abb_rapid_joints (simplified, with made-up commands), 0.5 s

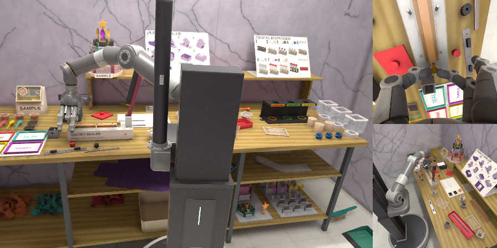R joints -52 63 11 51 -27 83 -143, 432 618 91, -13 1 -99, -99 4 13, 10, tips 0 -19 158, 30 95 177, 0 14 161, -30 94 176. Torso joints 734. Base. Camera -1008 149 739, 91 -8 -40, -6 -100 7
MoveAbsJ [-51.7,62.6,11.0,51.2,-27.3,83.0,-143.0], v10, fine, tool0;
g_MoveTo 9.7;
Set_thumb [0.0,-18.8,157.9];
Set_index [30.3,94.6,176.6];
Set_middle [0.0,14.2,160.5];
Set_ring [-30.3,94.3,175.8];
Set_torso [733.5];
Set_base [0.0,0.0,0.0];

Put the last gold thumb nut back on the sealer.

MoveAbsJ [-55.9,56.6,1.0,62.4,-11.6,68.0,-87.7], v100, fine, tool0;
g_MoveTo 0.0;
Set_thumb [0.0,-9.9,153.7];
Set_index [30.3,94.5,176.7];
Set_middle [0.0,-0.8,151.4];
Set_ring [-30.3,94.4,175.8];
